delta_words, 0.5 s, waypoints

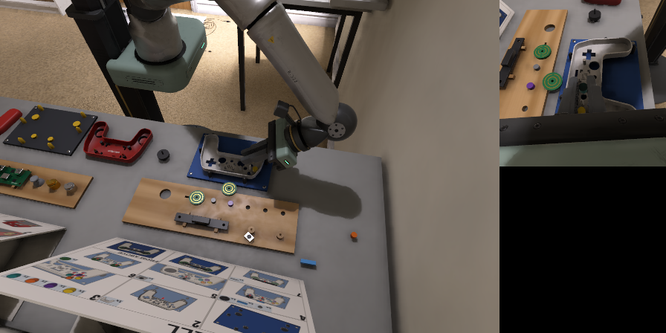R -8 546 393, -82 57 3, 4 0 100, 11. Base. Camera 615, 0 83 55, 100 0 0

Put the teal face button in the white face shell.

R left 1 down 22 near 1 tipaway 0 close 5 B501500500
